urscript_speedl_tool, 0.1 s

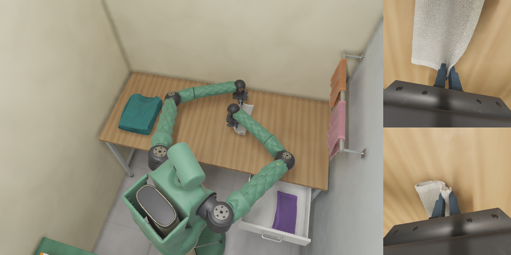R 155 1826 1154, 9 100 -3, -96 9 28, 10. L 217 1827 1368, 10 99 -3, -96 10 28, 9. Base. Camera 2698, -8 84 54, 100 10 0

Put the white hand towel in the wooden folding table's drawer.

speedl(in_tool([0.000, -0.078, -0.146, -0.09, -0.01, -0.01]), a=5) # right
rq_move(242) # right
speedl(in_tool([0.001, -0.066, -0.145, 0.00, 0.00, 0.00]), a=5) # left
rq_move(238) # left
set_base([0.000, 0.000, 0.00])
